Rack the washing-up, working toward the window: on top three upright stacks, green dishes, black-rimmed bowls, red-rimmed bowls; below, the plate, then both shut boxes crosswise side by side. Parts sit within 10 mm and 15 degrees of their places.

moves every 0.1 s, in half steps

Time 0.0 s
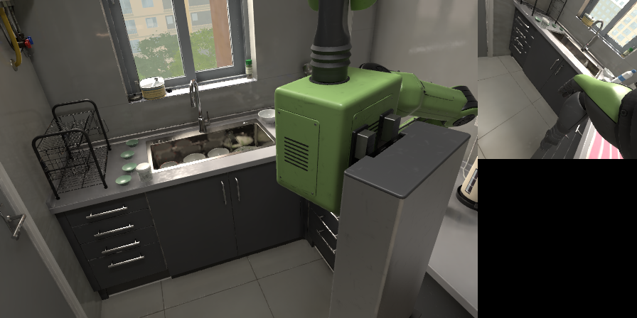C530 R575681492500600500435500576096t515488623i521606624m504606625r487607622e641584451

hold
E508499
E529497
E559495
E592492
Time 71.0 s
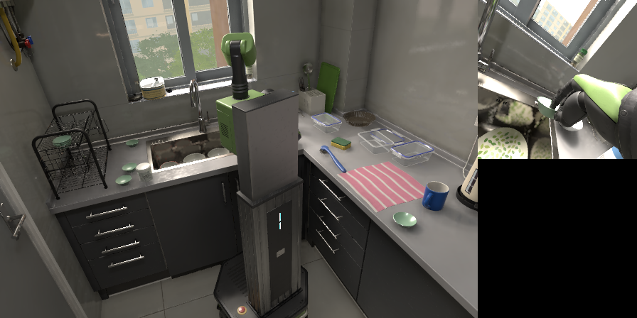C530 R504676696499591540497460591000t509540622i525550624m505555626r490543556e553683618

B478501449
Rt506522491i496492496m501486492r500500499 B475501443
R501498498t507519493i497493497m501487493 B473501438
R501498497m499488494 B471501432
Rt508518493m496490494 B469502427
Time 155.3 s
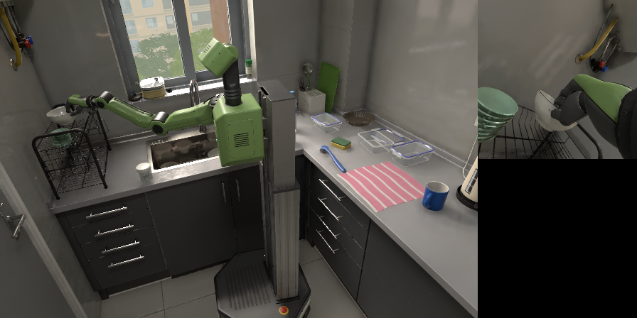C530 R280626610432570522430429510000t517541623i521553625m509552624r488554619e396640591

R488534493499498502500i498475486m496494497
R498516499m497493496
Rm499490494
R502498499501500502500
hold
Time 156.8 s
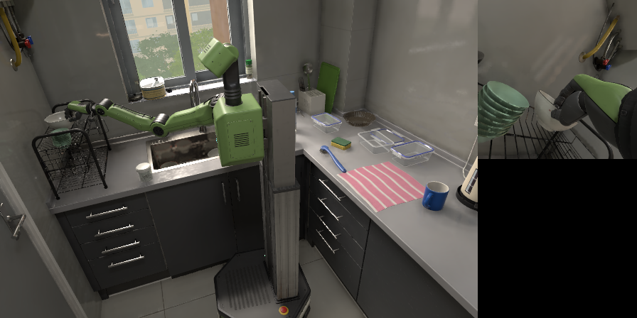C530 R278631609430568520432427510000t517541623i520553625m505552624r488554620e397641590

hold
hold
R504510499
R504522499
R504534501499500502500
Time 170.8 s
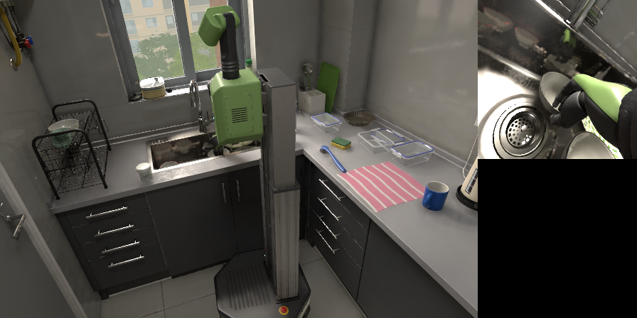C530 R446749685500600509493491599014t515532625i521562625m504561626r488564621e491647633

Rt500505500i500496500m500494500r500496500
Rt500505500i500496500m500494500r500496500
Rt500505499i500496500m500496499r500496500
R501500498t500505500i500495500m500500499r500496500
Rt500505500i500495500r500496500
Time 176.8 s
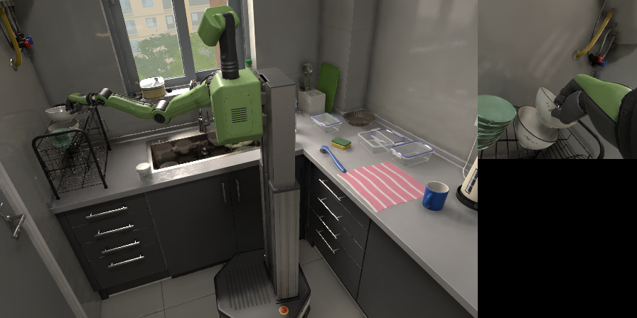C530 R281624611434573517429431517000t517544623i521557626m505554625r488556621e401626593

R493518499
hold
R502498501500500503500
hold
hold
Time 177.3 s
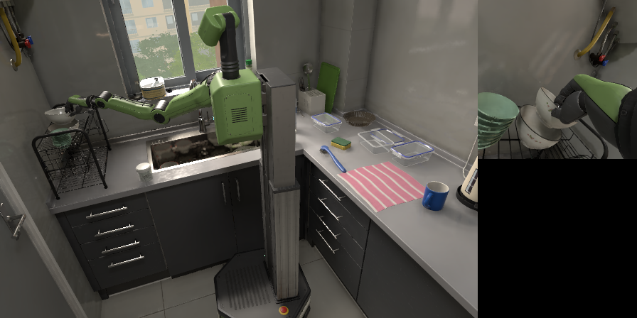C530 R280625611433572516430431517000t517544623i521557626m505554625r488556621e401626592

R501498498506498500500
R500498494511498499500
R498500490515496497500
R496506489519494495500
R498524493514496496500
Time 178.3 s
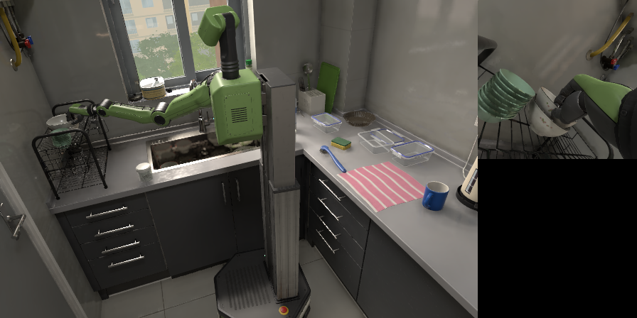C530 R279637610435572523427432505000t517544623i521557626m505554625r488556621e401628590

hold
R500500500r501493497
hold
hold
R503496500
hold
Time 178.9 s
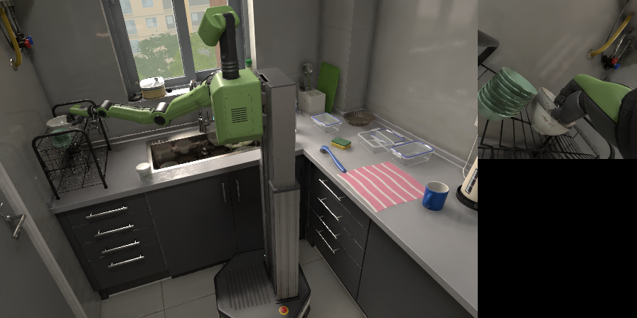C530 R279637610434572523427432505000t517544623i521557626m505554625r489556621e401628590

R502498501500500500500t497516493i499485494m500493496r500496498
Rt500501500i500499500m500499500r500499500
Rt500499500i500501500m500502500r500502500
Rt500498500i500502500m500503500r500503500
Rt499497499i500503499m500503499r500503499
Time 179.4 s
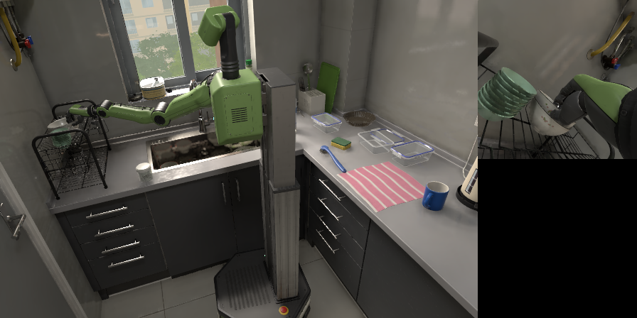C530 R279637610435572523427432505004t517540624i521561626m505557625r488559622e401627590

Rt499492500i500506499m500508500r500505499
Rt498488500i500507499r500507500
Rt499491501i500503500m499506500r499505500
Rt499495501
Rm499501500
Ri500499500
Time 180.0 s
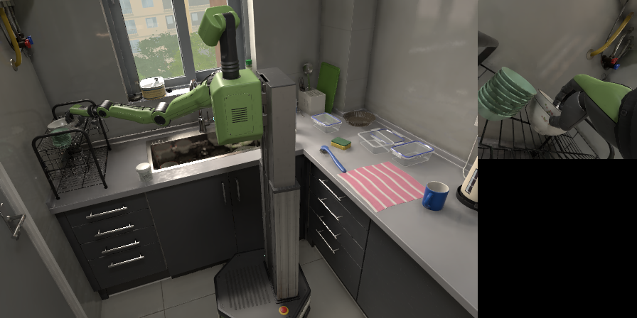C530 R279637610434572523427432505022t515528624i521566626m504565625r487566621e401628590

hold
R501496498
R503492497501500498500
R507490495
R511492493
R515498492
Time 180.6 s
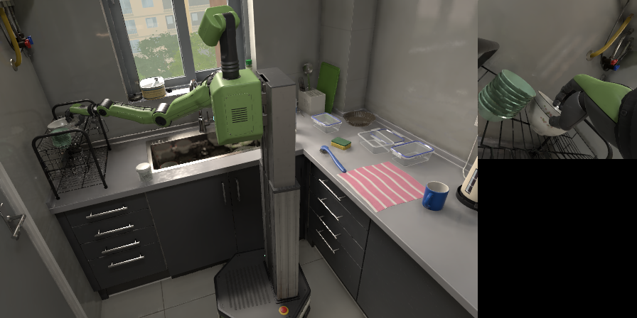C530 R281636609435572523426433505022t515528624i521565626m504565625r487566621e402629591

R518500491
R514506493500500500500
R505510497
R500512500
R500510500500500500500
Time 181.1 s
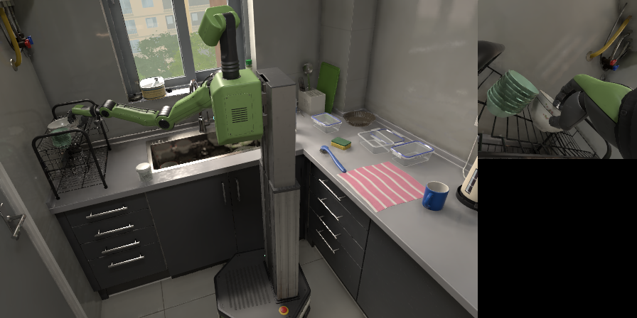C530 R283637608435572523426432504022t515528624i521565626m504565625r487566621e404633591

R500506500
hold
R501492498
R505476497
R512456495500502500500
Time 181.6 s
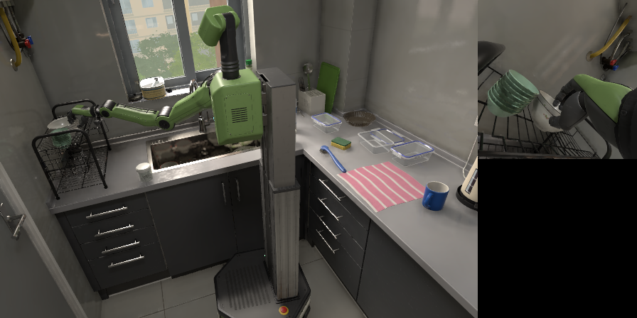C530 R284636608435572523426432504022t515528624i521565626m504565625r487566621e405633591

R521440497500502497500
R538448501499506492500
R559476510500508484500
R574510518500510479500
R583532523499512476500
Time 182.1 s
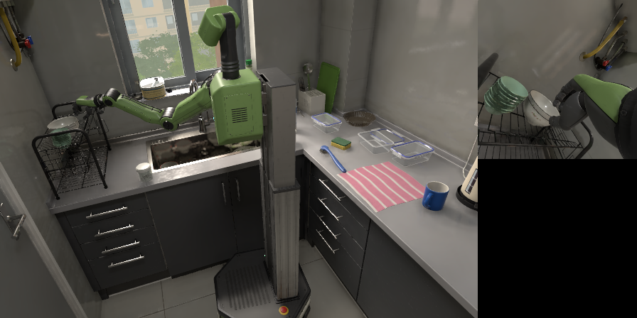C530 R296628609444579526420440509022t515528624i521565626m504565625r487566621e409637596

R584550524498514475500
R586558525498516475500
R584560524499516476500
R582562524499516476500
R580564523499516476500
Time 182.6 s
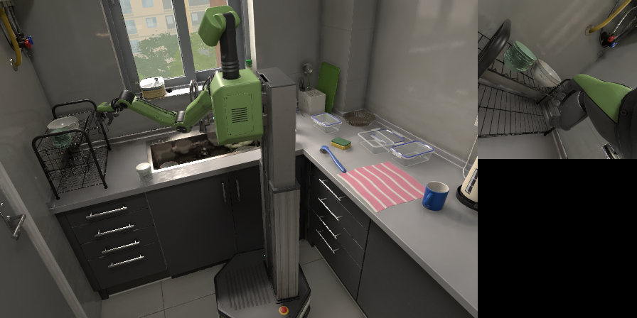C530 R320643616466589531411459521022t515528624i521565626m504565625r487566621e421646606

R580566523499516476500
R582564524498518477500
R580564523498518477500
R580564523500518479500
R580564523500518479500
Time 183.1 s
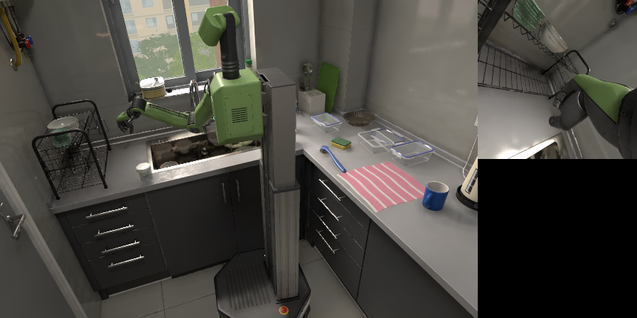C530 R343660622490594534410477536022t515528624i521565626m504565625r487566621e435652614

R580562523500520479500
R574560521500518482500
R561550517500516484500
R545534512501512490500
R526518506500506494500
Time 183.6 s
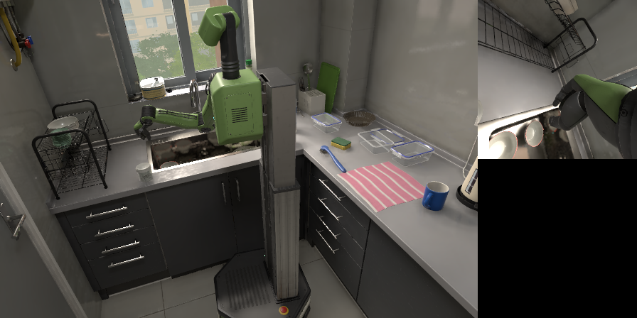C530 R361674627509594534414490550022t515528624i521565626m504565625r487566621e446654620

R512508502
hold
R500500500
R500500500500500500500
B503500505
B512500519
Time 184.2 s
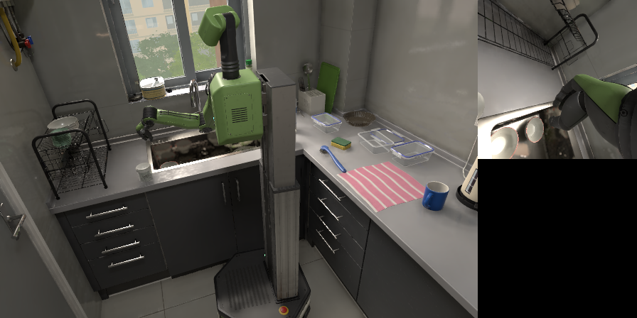C530 R362676627510594534414491550022t515528624i521565626m504565625r487566621e446654620

R497500497 B522501538
B530501551
B531501552
R497500497 B525501542
R504496502500500500500 B514501525
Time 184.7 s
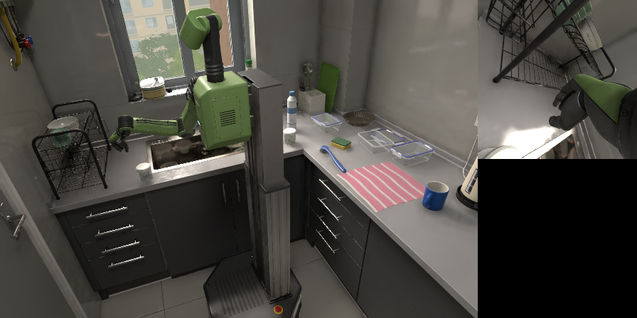C530 R334676600505593535407491536022t515528624i521565626m504565625r487566621e419654607

B508500501
R509496505 B514500478
B526499459
R493506501 B538498446
B544498439
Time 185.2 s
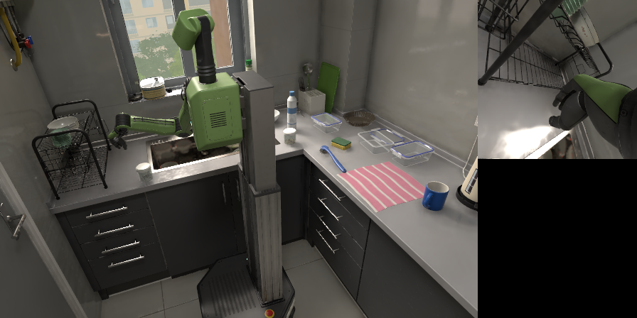C530 R332675610507593535411491544022t515528624i521565626m504565625r487566621e416654609

B544498441
R503500503500502500500 B538498448
R506498502 B528499461
R504496498500500500500 B514500481
B503500490
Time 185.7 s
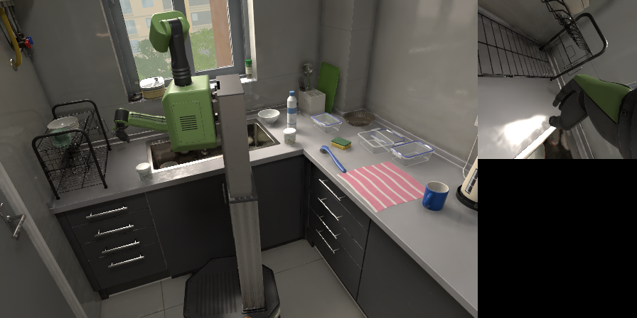C530 R330676630514593533419491559022t515528624i521565626m504565625r487566621e413654615

R502496497 B497500483
R504496501 B495500466
R503500502 B494500451
B493500439
B492500432
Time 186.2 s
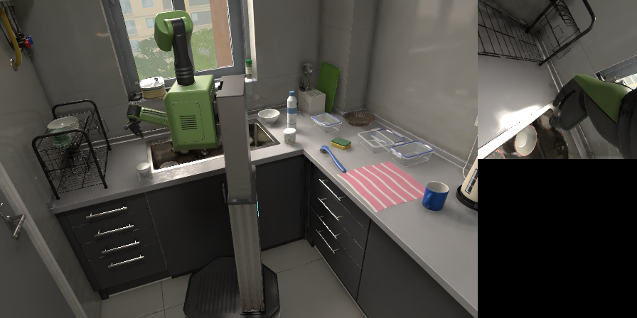C530 R349676647518593531428491569022t515528624i521565626m504565625r487566621e429654620

R503498499 B491500428
B492500430
B492500435
B493500444
B495500457
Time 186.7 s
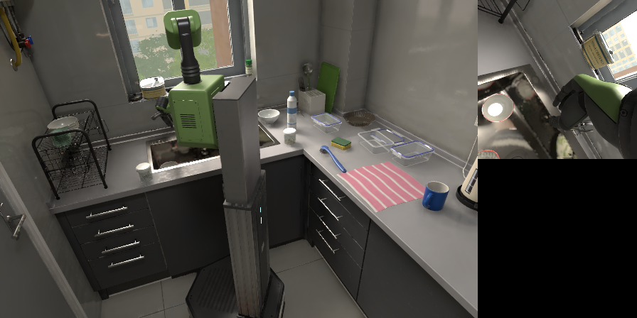C530 R388676669525593525447491584022t515528624i521565626m504565625r487566621e459654624

R498500500 B497500473
R496500499 B499500489
R494500499
hold
hold
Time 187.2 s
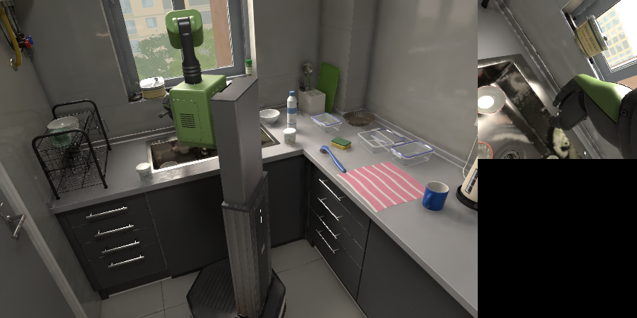C530 R395676673526594524451491587022t515528624i521565626m504565625r487566621e464654624

hold
hold
R509508495498506500500m500501500r500501500
R522518492496512499500
R539534489494520499500
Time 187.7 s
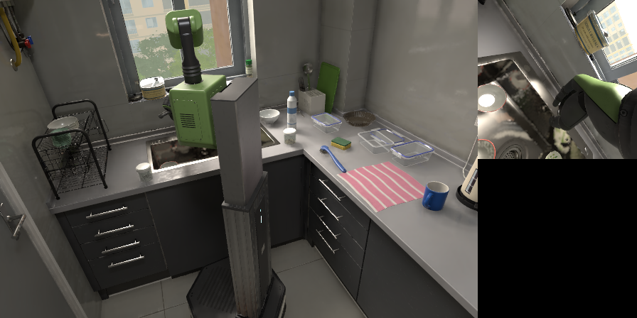C530 R397677672527594522455493589022t515528624i521565626m504566625r487566621e465654624

R553546485494528499500
R562554483494532501500
R566556481494536499500
R566556481494536499500
R566556483496536499500
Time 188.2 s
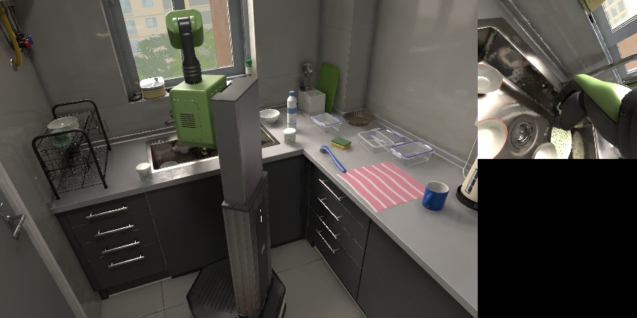C530 R414692667531595507483498598022t515528624i521565626m504566625r487567621e475656622

R566558483498538500500
R566558483498538498500
R564556483498536498500
R562556485500536498500
R564556485502536498500
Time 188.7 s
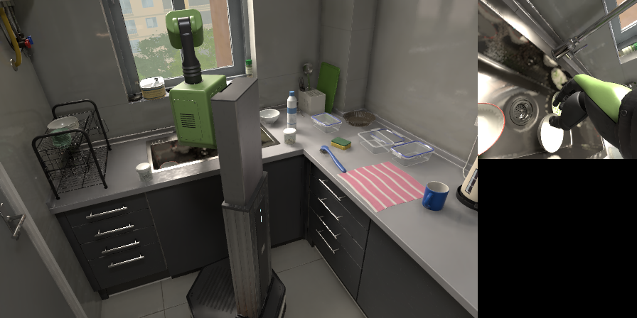C530 R431707662533594495517499598022t515528624i521565626m504566625r487567621e482658617

R564558485503536496500
R561558487503538496500
R557560488505538497500
R555560489505536497500
R552562491505536497500
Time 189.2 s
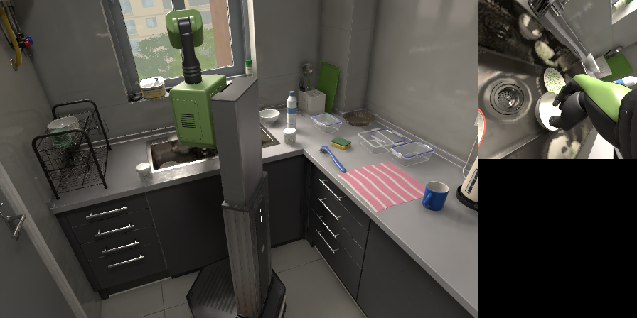C530 R447723658532594487550495587022t515528624i521565626m504566625r487567621e485660612

R546562494505534497500
R537558496505530497500
R527546499502524498500
R514532500502516498500
R506516501
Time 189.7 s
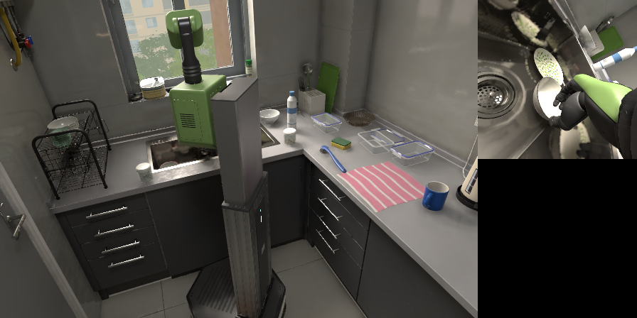C530 R456737657530593482570491571022t515528624i521565626m504566625r487567621e480664609

hold
R502498500
hold
hold
hold
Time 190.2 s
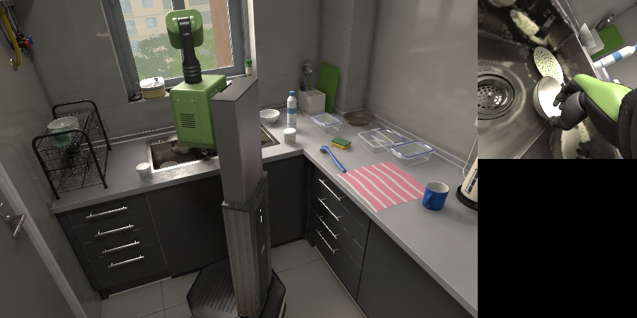C530 R456738657530594482570491571022t515528624i521565626m504566625r487567621e480664609

R500508500500504500500
R502518502500510500500
R503532505502514500500
R505540505502518500500
R508538503500518500500
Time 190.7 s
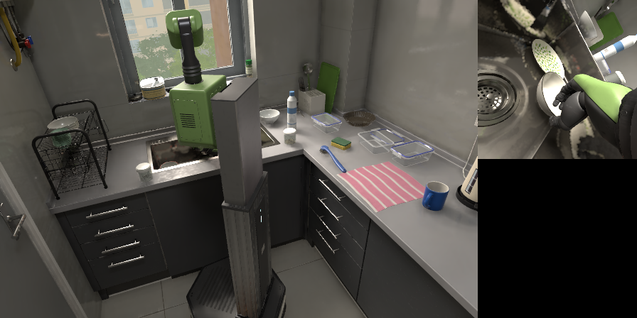C530 R457745658528594479578491562022t515528624i521565626m504566625r487567621e474665609

R506530503500514500500
R504522503500510500500
R502514502500506500500
R502506500
hold
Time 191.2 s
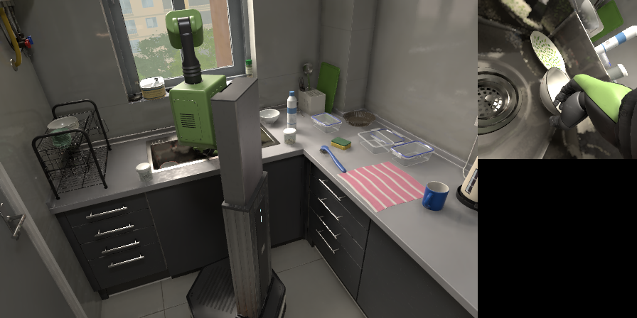C530 R458749659526594476582491557022t515528624i521565626m504566625r487567621e467665610

hold
hold
Rt500505500i500494500m500495500r500496500
hold
Rt500505500i500494500m500495500r500496500
Rt500504500i500494500m500495500r500496500
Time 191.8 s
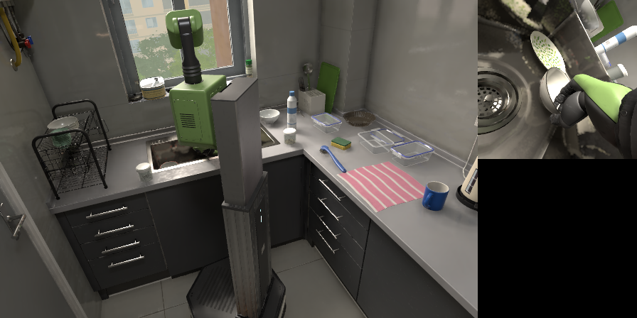C530 R458749659526594477582491557014t515532624i521560626m504562625r487563621e468665610

Rt500504500i500494500m500495500r500496500
Rt500504500i500499499m500495500r500496500
Rt500505500m500495500r500496500
Rt500505500m500495500r500496500
Rt500505500m500495500r500496500
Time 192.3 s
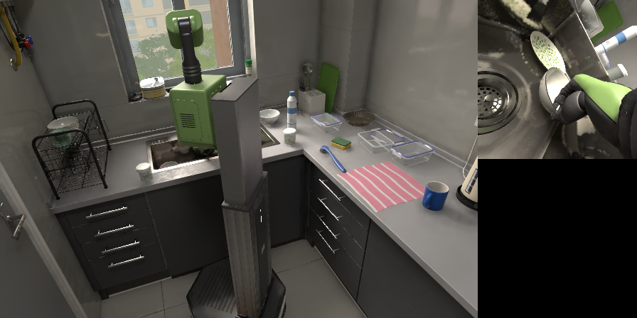C530 R458749659526594477582491557002t515539625i521557625m504554626r487557621e468665610

Rt500508497i499496499m500498498r500494500
Rt502523489i499487495m501493495r501497499
Rt505536479i499480491m501489493r501494497
Rt505538476i499479489r501493497
Rt505537477i500478490m500488494r501495498
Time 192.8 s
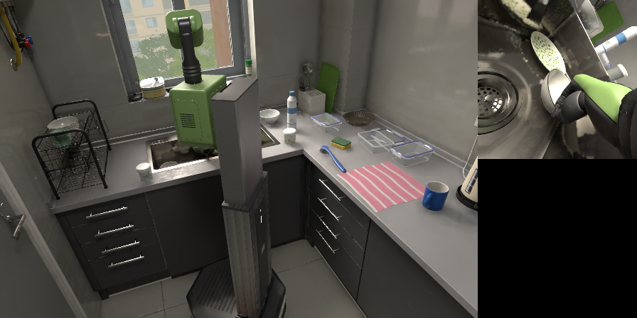C530 R458749659526594477582491557000t516542624i517555624m504553624r488554621e468665610

R500498498i502479490
R503494496502498500500
R503490494502492500500t502537477
R504486491500490500500
R504476489500486500500
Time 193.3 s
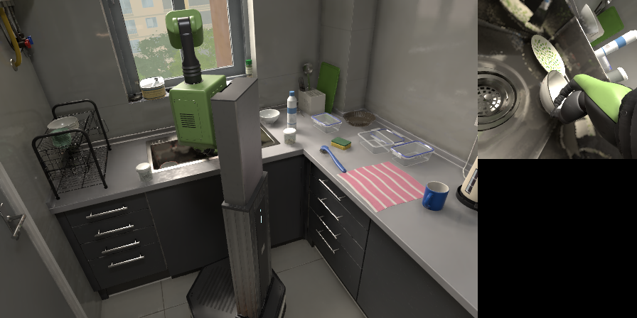C530 R459747658527594479578491562000t518542624i521555625m501553625r488553621e473665609

R509464485500478500500
R511452484500470500500t501536478m504487493r500496498
R513446482500466500500
R506438491500464498500t500534479m504486491
R493430507499464496500
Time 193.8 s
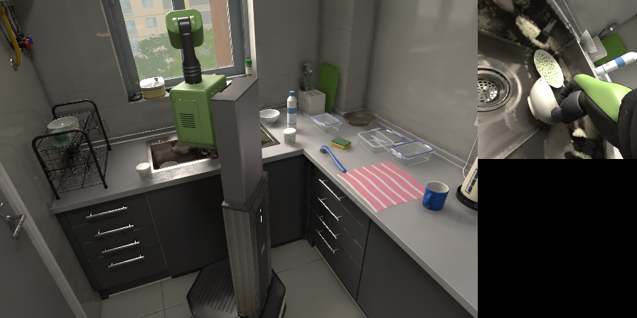C530 R461734655532594487558491581000t517544623i522556625m502555626r488549619e491661608

R478420520501464496500t501533480i498476488m504483489r500501501
R468414523505464497500
R462408518505464497500
R457408513505464497500
R454412510506462499500t500532481i499475487m504483490r499503502
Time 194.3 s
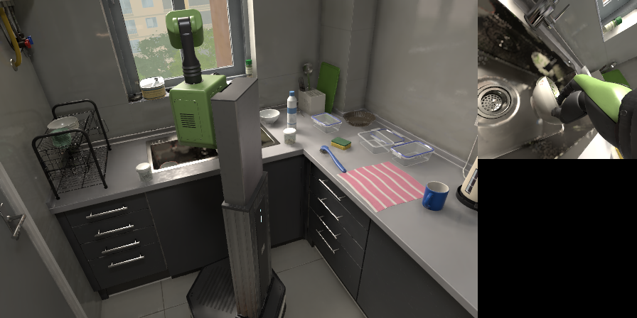C530 R453712660537593502528487595000t517545622i520557625m501554626r488548619e498651617

R452418508506462499500
R450422505506464499500
R449426503506464499500
R445430500506464499500t499532481m503482489
R443434498506464499500
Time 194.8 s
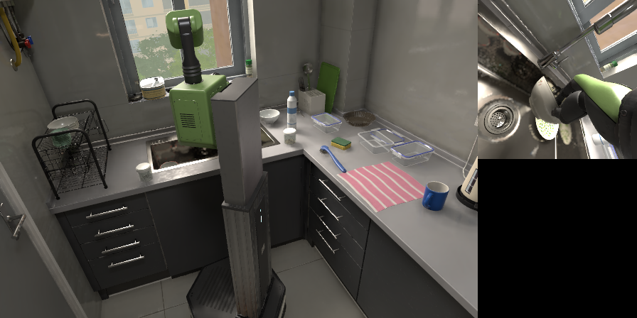C530 R439692662534592519494482598000t517544623i521556625m503554626r488548620e498642626

R441434498506462499500
R440436495506462499500
R436438493506464501500
R434440492506464501500
R431440490508464501500t498532481m503481488
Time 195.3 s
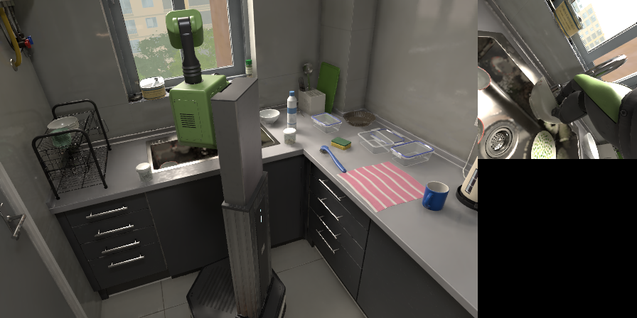C530 R422675662525591534461477589000t517544623i521556625m503554626r488549620e494639631

R427440487508462503500
R424440484508462503500
R422442484508464503500
R420442482509464506500
R417442477509464506500t497531482r500502502
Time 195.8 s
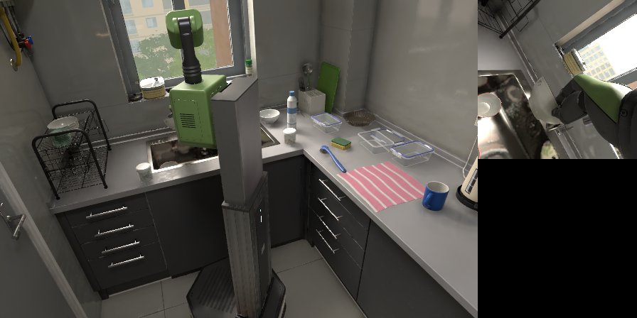C530 R401660658509588546434471569000t517544623i521556625m503554626r488549620e483645630

R415442475509466506500
R414442472509468508500
R414446472509472508500
R414448470507472507500
R414448468506474509500
